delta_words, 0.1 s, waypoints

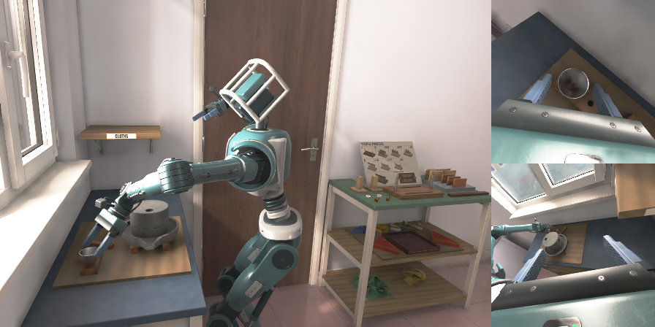R -204 179 1556, -69 46 -55, -55 16 82, 110. L -467 541 960, -47 74 -48, -71 0 70, 78. Base. Camera 624, 1 24 97, 100 -4 0

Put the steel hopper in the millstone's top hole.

R near 1 L left 9 down 13 near 9 tipright 1 B501500500
